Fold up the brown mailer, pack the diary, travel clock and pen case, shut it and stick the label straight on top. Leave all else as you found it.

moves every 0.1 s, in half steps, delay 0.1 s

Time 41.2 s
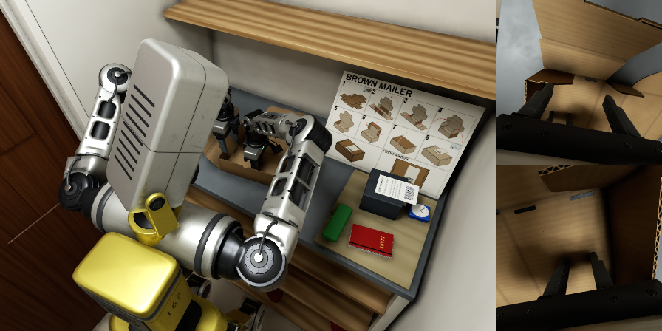C548 R498711439500600500459500409035e529624382 L474692455505600509541490591082e408612430

R497504494
hold
L500506502
R500506500
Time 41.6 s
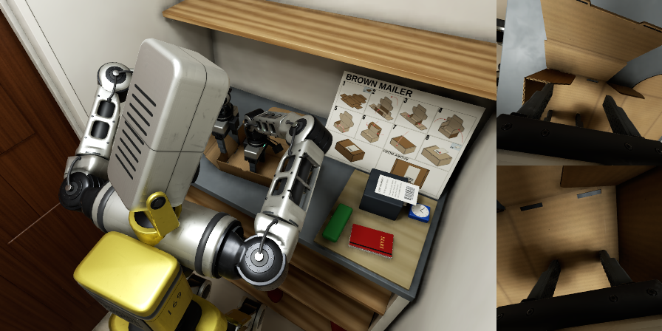C548 R498711440500600500458500409065e529624382 L474691453504600508541491591082e407611429

R500512500 L503510506502504500500
R500516498 L504512509502508500500
R500518498 L506516513504506499500
L507520517
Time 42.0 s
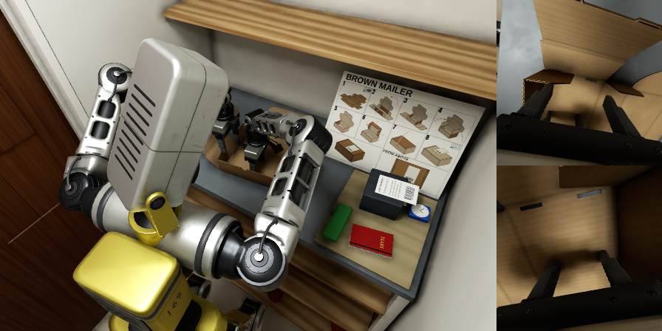C548 R498711440500600500458500409065e529624382 L474692455505600508544490589082e407612430

L510524519
R500514500 L507524515
R500504500 L504520509
R500492500500500500491
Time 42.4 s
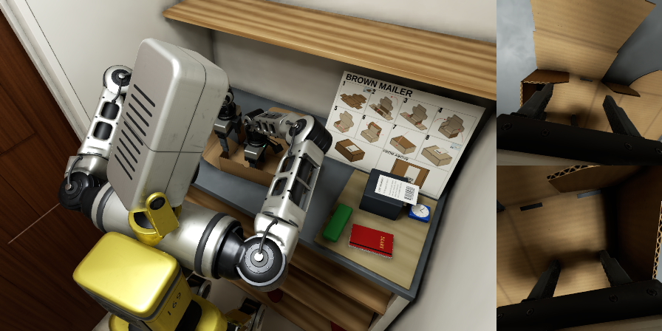C548 R498711440500600500458500409065e529624383 L476693457504600509544490589082e410614430

R500476500
R499452496500500500478
R497426482500502500500
R492412467500504500500
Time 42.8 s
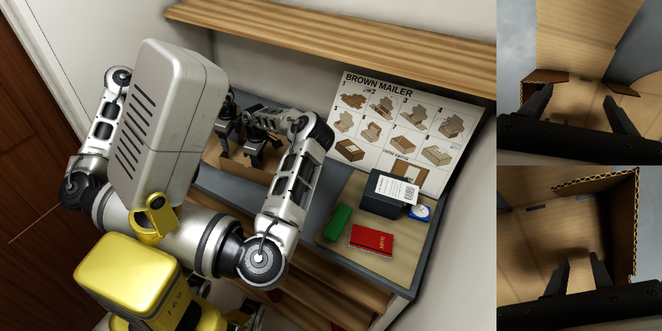C548 R498704438500600500458500409034e529621381 L476693457504600508544491589083e410614430

R482420448500504500500
R477456441498504500500
R477514451
R484566468
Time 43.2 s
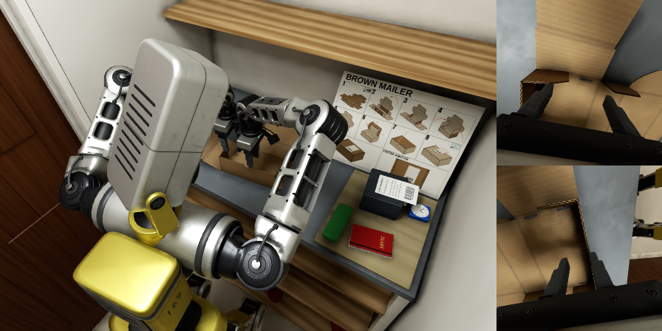C548 R495690429500600501456501410034e533608374 L476693457504600508544491589082e410614430

R493594485
R497592496
R498564500
R500534502
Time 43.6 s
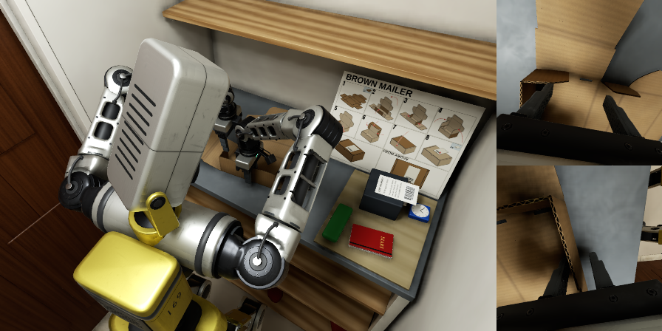C548 R492708424500600500455500410034e532614377 L476693457504600508544491589083e410614430

hold
hold
R500500502500500500466
hold
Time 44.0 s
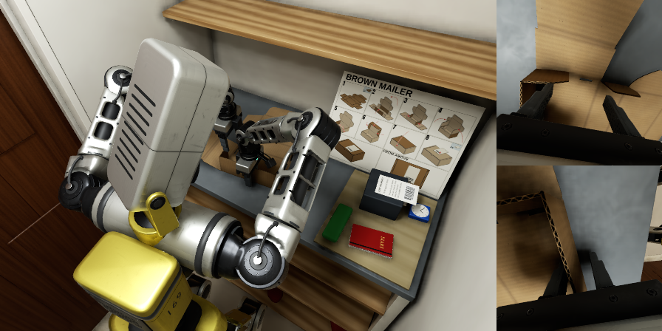C548 R492711424500600500455500410034e531616379 L476693457504600508544491589083e410614430

hold
L499516504
hold
R500508500
R500516502
R500522502
